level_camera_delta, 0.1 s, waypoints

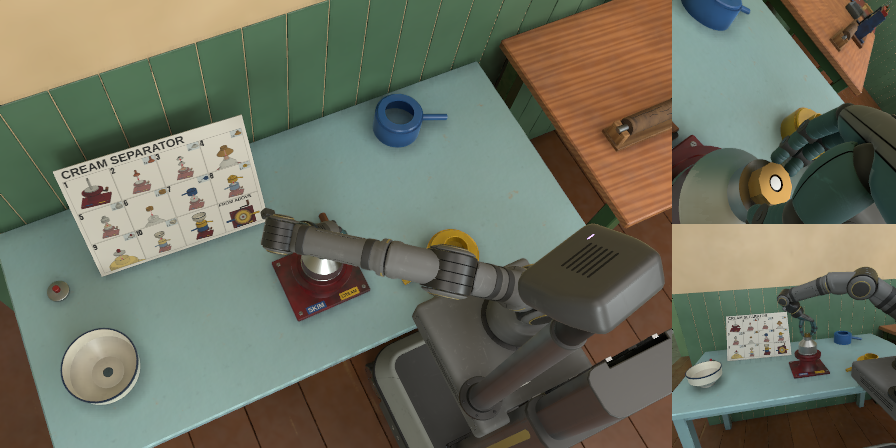R 44 1341 569, 0 100 0, 88 0 48, 35, tips 12 15 104, 18 63 106, 3 63 106. Base. Camera 2266, 5 91 42, 100 -5 0

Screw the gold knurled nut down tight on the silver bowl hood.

R501499499500419500501t499500500i500500500m500500500 B500500500
